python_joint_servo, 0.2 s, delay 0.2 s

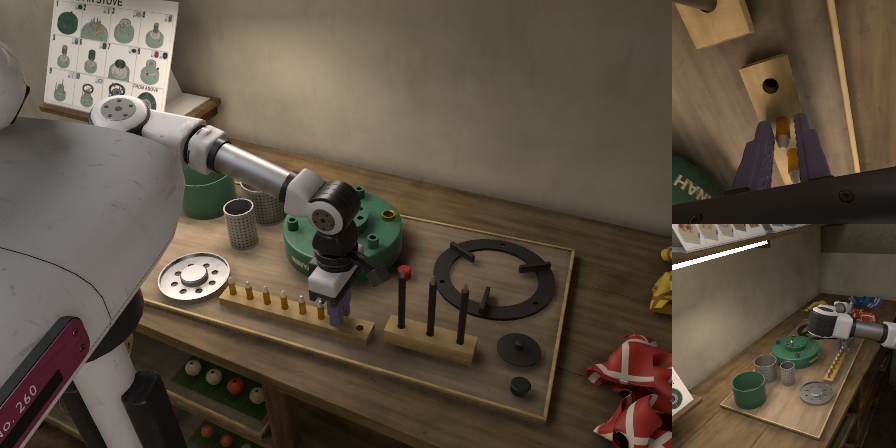R joints -23 106 96 127 80 77 1, 530 -245 51, 0 1 -100, -97 23 0, 19. Torso joints 560. Base. Camera -163 -446 779, 77 22 -60, 23 -97 -5
arm.servo_j([-0.400, 1.846, 1.668, 2.225, 1.403, 1.336, 0.010])
arm.gripper.move(0.019)
torso.move(0.560)
base.move(0.000, 0.000, 0.000)

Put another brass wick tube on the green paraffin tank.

arm.servo_j([-0.402, 1.846, 1.668, 2.226, 1.403, 1.336, 0.011])
arm.gripper.move(0.000)
